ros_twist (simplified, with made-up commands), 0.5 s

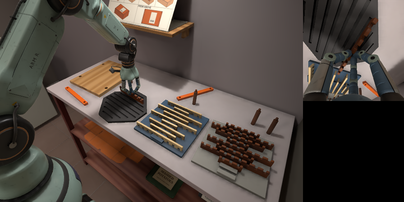R 511 75 917, -1 -1 -100, 99 -11 -1, 3, tips 0 -13 147, 5 4 146, -7 4 145. Camera -14 -469 1455, 61 48 -63, 60 -80 -3

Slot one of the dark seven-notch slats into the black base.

twist: {linear: {x: 0.001, y: 0.004, z: -0.007}, angular: {x: 0.01, y: 0.01, z: 0.00}}
gripper: {position: 0.000}
thumb: {thumb_x: 0.000, thumb_y: 0.000, thumb_z: 0.000}
index: {index_x: 0.000, index_y: 0.000, index_z: 0.000}
middle: {middle_x: 0.000, middle_y: 0.000, middle_z: 0.000}
